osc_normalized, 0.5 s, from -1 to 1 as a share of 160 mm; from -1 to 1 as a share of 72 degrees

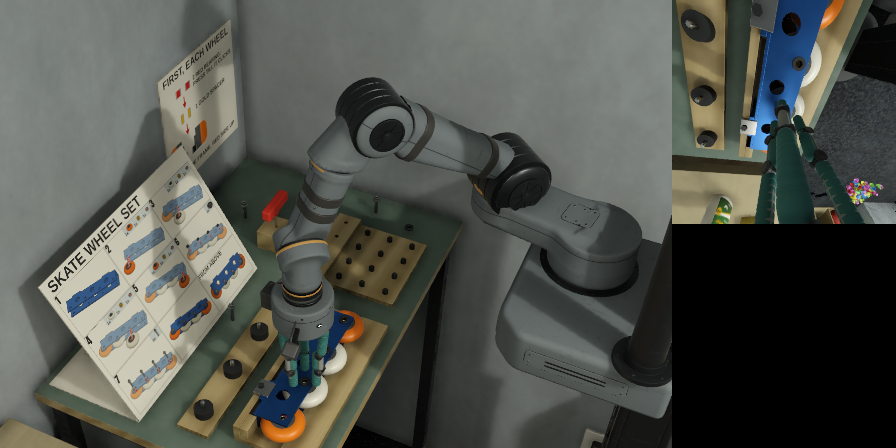R 452 229 69, 0 -1 -100, -54 -84 1, 29. Base. Camera -27 1135 1304, 32 -68 -66, -90 -43 1

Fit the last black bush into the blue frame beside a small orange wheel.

[0.011, -0.605, 0.102, 0.000, -0.001, 0.007, 0.54, 0.000, 0.000, 0.000]
